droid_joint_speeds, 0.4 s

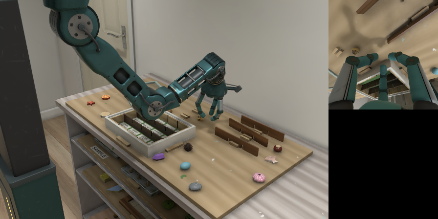R joints 8 30 86 25 -85 156, 579 -14 103, -6 11 -99, -92 -40 1, 28, tips 0 -22 152, 20 11 153, -19 11 152. Torso joints 729. Base. Camera -258 -804 694, 55 71 -45, 79 -62 -1

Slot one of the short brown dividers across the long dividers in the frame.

[0.20, 0.42, -0.79, -0.22, 0.52, 0.34, 0.81, 0.000, 0.000, 0.000, 0.000, 0.000, 0.000, 0.000, 0.000, 0.000, 0.000, 0.000, 0.000, 0.000]
